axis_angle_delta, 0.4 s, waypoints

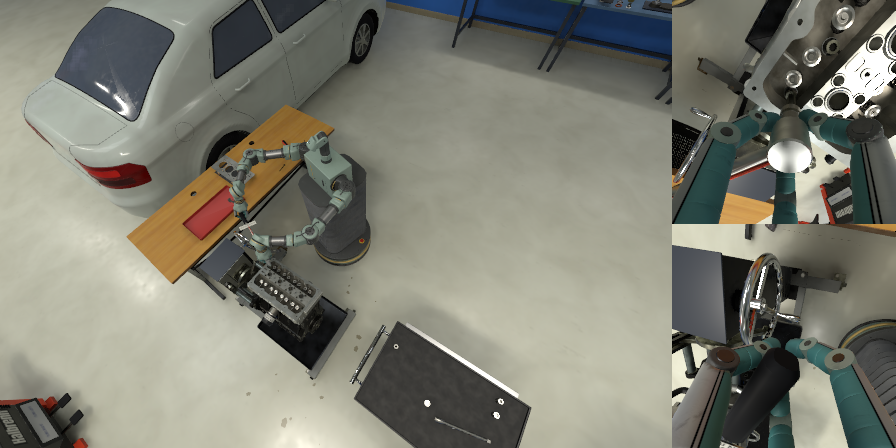R 626 -213 932, 25 5 -97, -96 9 -25, 5, tips 0 -13 147, 9 6 147, -8 -1 145. L 666 191 962, 12 1 -99, 10 100 2, 14, tips 0 24 145, 12 -4 146, -9 -3 145. Base. Camera 633 1042 2515, -25 -43 -87, -78 62 -9

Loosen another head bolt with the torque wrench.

right position: 3.7 -0.2 0.9; rotation: -0.10 -0.21 0.97 4.5; gripper: 0.2; thumb: 0.0 0.7 -0.2; index: 0.0 -0.1 0.0; middle: -0.2 -0.2 0.0
left position: 0.1 -0.1 0.1; rotation: -0.20 -0.08 0.98 4.5; gripper: 2.7; thumb: -0.1 -3.5 -2.1; index: -2.7 2.3 -2.5; middle: 2.9 2.4 -3.0
base: 0.0 0.0 0.0
